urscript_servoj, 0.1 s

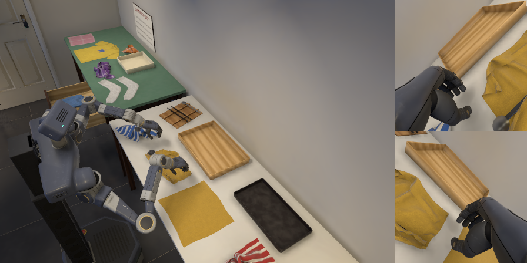R joints 48 68 -69 103 49 -77 31, 552 -168 923, 11 2 -99, 97 24 11, 31, tips 15 24 124, 21 70 125, 4 69 125, -12 70 122, -27 72 109. L joints 51 89 -87 103 60 -60 46, 553 164 923, 11 -2 -99, -97 23 -11, 31, tips 15 -24 124, 21 -70 125, 4 -70 125, -12 -69 122, -28 -72 110. Torso joints 486. Base. Camera 109 -1141 2159, 38 65 -66, 86 -50 0
servoj([0.8334, 1.1867, -1.1983, 1.8034, 0.8465, -1.3484, 0.5411]) # right
rq_move(173) # right
set_thumb([0.015, 0.024, 0.124]) # right
set_index([0.021, 0.070, 0.125]) # right
set_middle([0.004, 0.069, 0.125]) # right
set_ring([-0.012, 0.070, 0.122]) # right
set_little([-0.027, 0.072, 0.109]) # right
servoj([0.8946, 1.5618, -1.5228, 1.7982, 1.0533, -1.0474, 0.8033]) # left
rq_move(173) # left
set_thumb([0.015, -0.024, 0.124]) # left
set_index([0.021, -0.070, 0.125]) # left
set_middle([0.004, -0.070, 0.125]) # left
set_ring([-0.012, -0.069, 0.122]) # left
set_little([-0.028, -0.072, 0.110]) # left
set_torso([0.486])
set_base([0.000, 0.000, 0.0000])

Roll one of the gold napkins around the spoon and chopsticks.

servoj([0.8569, 1.1937, -1.1860, 1.8509, 0.8548, -1.4119, 0.5848]) # right
set_thumb([0.015, 0.023, 0.124]) # right
set_little([-0.028, 0.072, 0.109]) # right
servoj([0.9712, 1.5840, -1.5104, 1.8506, 1.0899, -1.0686, 0.7998]) # left
rq_move(172) # left
set_index([0.021, -0.070, 0.126]) # left
set_ring([-0.013, -0.069, 0.122]) # left
set_little([-0.028, -0.072, 0.109]) # left
set_base([0.000, 0.000, -0.0001])
